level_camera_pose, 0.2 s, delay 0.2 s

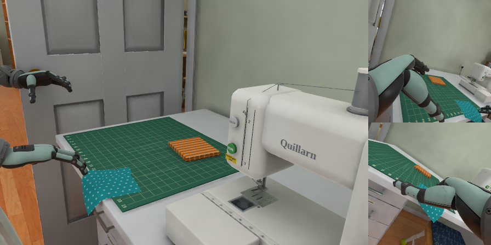R -290 372 622, 35 91 19, 81 -40 43, 54, tips 101 39 87, 22 109 123, 4 108 125, -13 108 120. L -434 234 947, 62 43 -65, -78 35 -51, 96, tips 15 12 123, 21 -106 124, 4 -106 125, -13 -107 122. Camera 1140, 1 33 94, 100 -3 0
R427593405535591519581460543054t500500500i500500500m500500500r500500500 L392559487562543435422535449096t500500500i500500500m500500500r500500500

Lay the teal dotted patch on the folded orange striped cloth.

R431595405554578532568437538068t414466538i499478502m500479500r500478501 L391559487562543435422535449096
